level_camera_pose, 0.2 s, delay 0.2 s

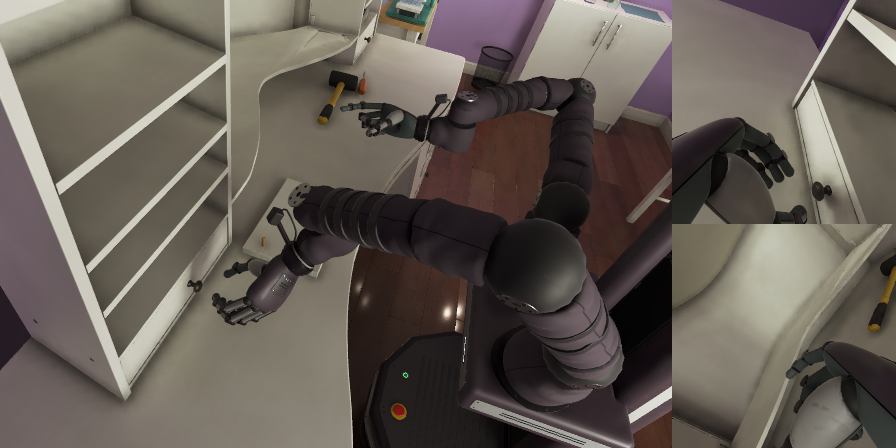R 139 541 930, -91 5 -40, -40 11 91, 82, tips 15 -25 137, 15 109 141, 6 35 80, -8 32 70, -22 32 63. L -103 682 510, -70 61 37, 19 -34 92, 34, tips 15 -19 139, 21 -67 140, 4 -69 140, -12 -68 136, -27 -71 121. Camera 765, 11 69 72, 99 -16 0
R535635483409505460460511591082t500500500i500500500m500500500r500500500l500500500 L474671377430561537519466592034t500500500i500500500m500500500r500500500l500500500

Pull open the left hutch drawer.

Rl500500501 L462676380430561537519466592029t499495500i500505500m500507501r500505500l500505500
